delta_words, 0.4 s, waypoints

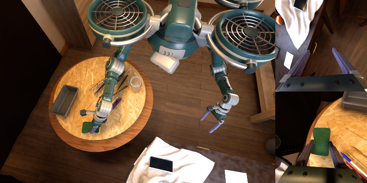R -253 822 172, -46 86 -20, -3 21 98, 52. L 425 896 198, -24 89 -38, -28 32 91, 80. Camera 882, 0 90 43, 100 0 0

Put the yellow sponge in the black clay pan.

R left 15 up 10 away 15 tipaway 1 ccw 4 tipleft 2 close 2 L right 0
